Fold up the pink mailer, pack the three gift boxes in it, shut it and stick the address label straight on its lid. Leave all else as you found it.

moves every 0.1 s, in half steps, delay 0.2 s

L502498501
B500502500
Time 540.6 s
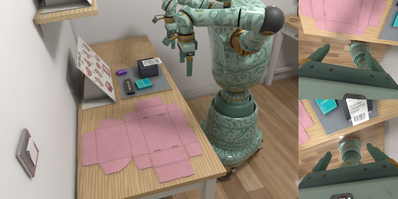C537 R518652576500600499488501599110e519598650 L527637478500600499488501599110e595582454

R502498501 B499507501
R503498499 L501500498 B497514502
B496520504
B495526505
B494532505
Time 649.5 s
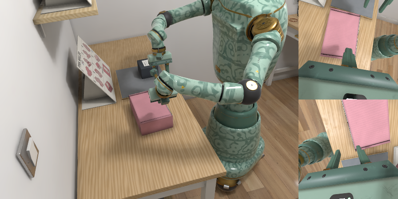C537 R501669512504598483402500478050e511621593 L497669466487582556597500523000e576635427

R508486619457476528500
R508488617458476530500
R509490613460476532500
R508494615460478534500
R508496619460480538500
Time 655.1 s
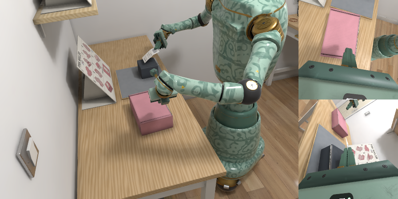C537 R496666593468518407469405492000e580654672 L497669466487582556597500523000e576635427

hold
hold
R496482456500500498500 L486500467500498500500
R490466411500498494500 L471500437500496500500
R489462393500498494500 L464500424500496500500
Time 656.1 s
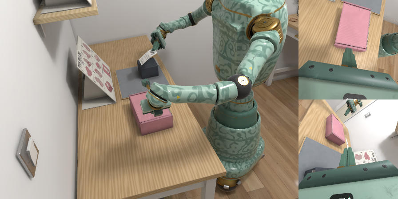C537 R492657566470521407463407490000e560651669 L488669447485582556597499526000e567630431

R491494391502500492500 L500498498
R489496389500500492500
R487498387502500492500
R487502389502500492500
R487506389502500492500
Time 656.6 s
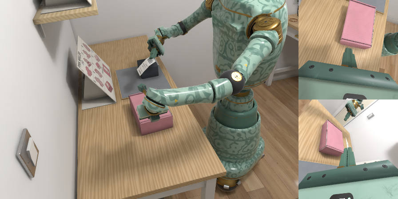C537 R489655536474525407457411489000e541659647 L485669442485582555596500527000e563628434

R489512389502500492500
R489516389502500492500e477508391
R487518393502500492500e483504393
R491522407502500492500e491498407
R496528426502500492500
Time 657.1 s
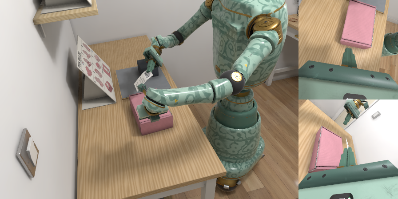C537 R485658506477529407450415486000e531663618 L485670442484582555596500528000e563628434

R500532456502500494500
R503536482502500496500 L500500508
R508538496 L488508539494500498500
R514536503500502498500 L476518573486500495500
R518534507 L472522589484500495500
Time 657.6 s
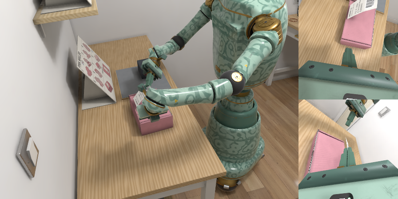C537 R484666489479532408445418484000e530663603 L485670442484582555596500527000e563628434

R520532507500500498500 L472522591484500495500
R520532505 L472522591484500495500
R518532505 L472520591484500497500
R516532507 L472520589484500497500
R512530505 L474524583486500495500
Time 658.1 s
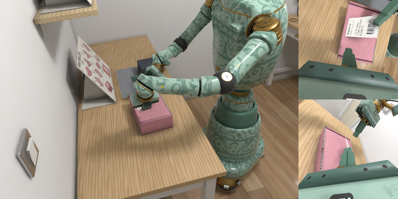C537 R489676490480533408443419484000e534667604 L478676464488589543596499528000e556632441

R510526504 L481536557490500498500
R510520502 L490544532494500500500
R508510500 L498534510
R504502500 L500518502
L502510500
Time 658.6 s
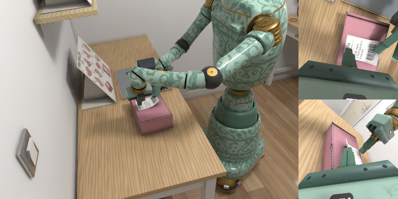C537 R492684491480533408443419484000e537670606 L472684482491594533596500527000e549634453

L502510500
hold
R502500500500500500500
hold
hold
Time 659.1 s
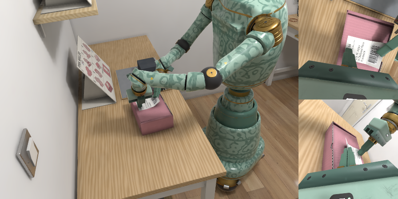C537 R492684491479533408444419484000e538670606 L472687483490594533596500528000e549635454

hold
R500496500498500500510 L500506500
R500494500498500500514
L500504500
R506496500502502498500e510508496
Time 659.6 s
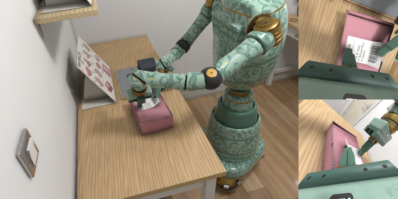C537 R492684491479533408444419484005e538670606 L472687483490594533596500528000e549635454

R526498503514514497500e547532480
R546500508526528497500e578548462 L500504500500500500512
R551502515532538498500 L500498498500492498500
R549506516534542498500 L500488498496480494511
R539520514528536499500 L500486498493456488500
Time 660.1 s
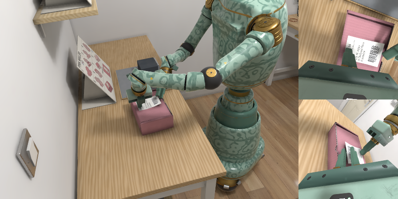C537 R498684492471542414441421481014e547676602 L471687483490594533596500528009e549635454

R524542509516522501500 L500492498489426477507
R508552502506510500500 L500500498485408471500e483472511
R496548500 L498500500483402469507
R494532500 L502500498485402469500
R498512500502500500500 L504500500485402469506
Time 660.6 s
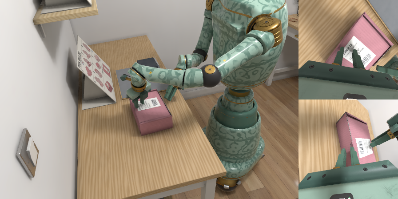C537 R506691495452557434436425482014e563682593 L471685482491598520569492572027e547631455

L504502500485408471500
L504504502487418475500
L504508502491442484500
L504516502494472492500
L502514500
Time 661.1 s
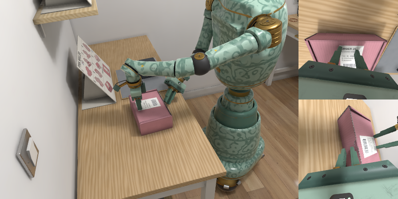C537 R505695495452558434436426481014e563682594 L472686482507600504485497599040e539625468

hold
L500510500500500500500
hold
hold
L502508500
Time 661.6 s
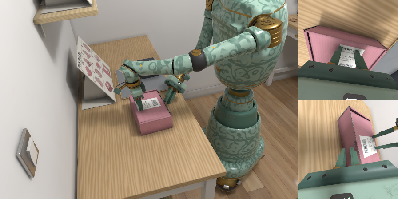C537 R506695495452558434436426481014e563682594 L472687482510600502472501596040e538624473

hold
L512506503
L532506510
L545506512
L551506513
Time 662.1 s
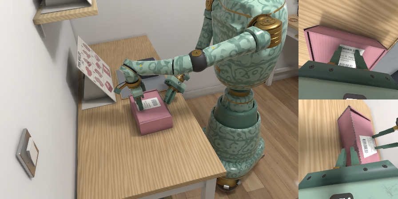C537 R505695495452558434436426481014e563682594 L472687482509600502472501596040e539625471

L553506515
L551506515
L549506514
L549506514502500496500
L549506514
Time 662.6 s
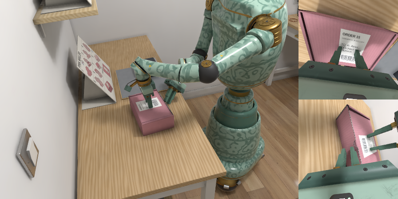C537 R506695495452558434436426481014e563682594 L485688485508600502473501596040e546628455

L551504515
L537504512
L518504505
hold
hold
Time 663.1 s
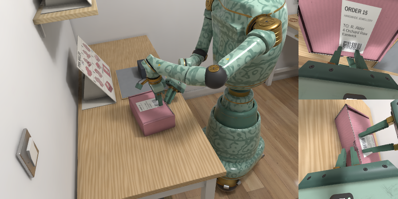C537 R506695495452558434436426481014e563682594 L496688489509600502473501596040e551629447

R502498500 L502500500
R511484511500498500500 L500478498502500498500
R521466525500494500507 L498452494504502500500
R510456551500488500500 L501442476506506504500
R490452572500480500506 L506450456510508508500
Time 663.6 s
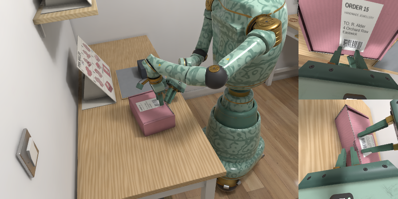C537 R506694495452558434436426481014e563683595 L497687489510599503473500596040e551628446

R480450583500476500500 L509460436513512511500
R476450587500474500507 L514464423515516513500
R478450585500474500500 L516464419515518515500
R478450585500476500506e452460590 L516464417515518515500
R478450587500476500500e458454588 L514466417515518515500
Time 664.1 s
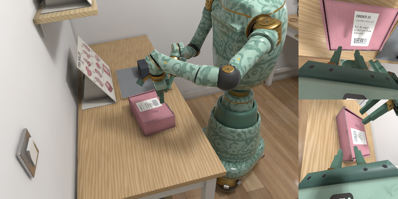C537 R504681515464558427440426470034e553680614 L499674475503599512482488598040e561624434

R480452583500476500500e464450582 L514468423515516515500
R487468551500484500500 L510480452510508508500
R495488518
hold
hold
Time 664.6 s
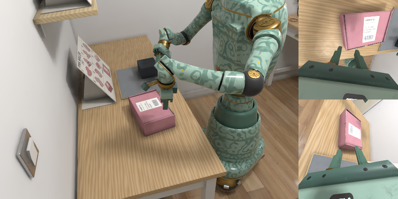C537 R499669535479558421447425459040e543669635 L502666456493596526499474597040e575623423

hold
hold
hold
hold
hold
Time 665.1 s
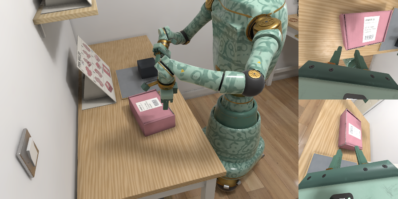C537 R499669535480558421447426459040e543669635 L502666456494596526499474597040e575623423

hold
hold
hold
hold
hold
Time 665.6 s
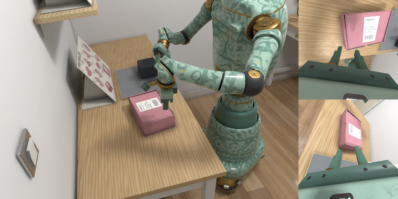C537 R499669535480558421447426459040e543669635 L502666456494596526498474597040e575623423

done
